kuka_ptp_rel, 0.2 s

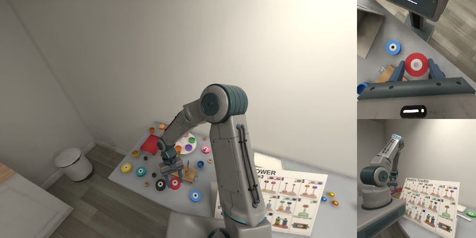R joints -15 39 29 120 -15 53 25, 304 220 100, -39 -23 -89, -51 86 0, 56. Torso joints 610. Base. Camera 7 161 780, 75 10 -65, 13 -99 0

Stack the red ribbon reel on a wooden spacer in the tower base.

PTP_REL {A1 0.66, A2 -1.53, A3 1.19, A4 -5.71, A5 -0.13, A6 7.76, A7 -4.32}
GRIP(46.5)
